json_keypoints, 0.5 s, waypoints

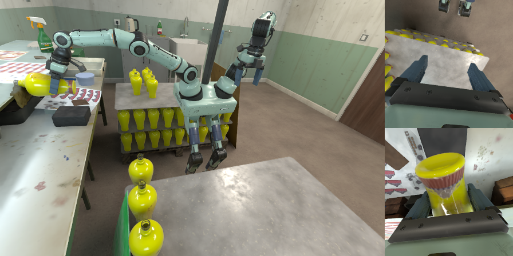R -18 -835 182, -1 -36 -93, 100 -3 0, 84. L 297 -15 296, 0 0 -100, 0 100 0, 94. Camera 955 -576 544, -76 36 -54, 37 92 11
{"right": {"points": [-16.9, -791.1, 293.8, -69.6, -833.3, 181.8, 34.1, -835.9, 182.1]}, "left": {"points": [297.0, -15.2, 415.8, 297.1, 41.8, 295.8, 297.0, -72.2, 295.8]}}

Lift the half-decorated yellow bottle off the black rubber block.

{"right": {"points": [-15.8, -775.3, 283.3, -65.0, -831.8, 178.2, 29.9, -834.5, 178.1]}, "left": {"points": [296.9, -14.7, 415.7, 296.9, 42.3, 295.7, 296.9, -71.7, 295.7]}}
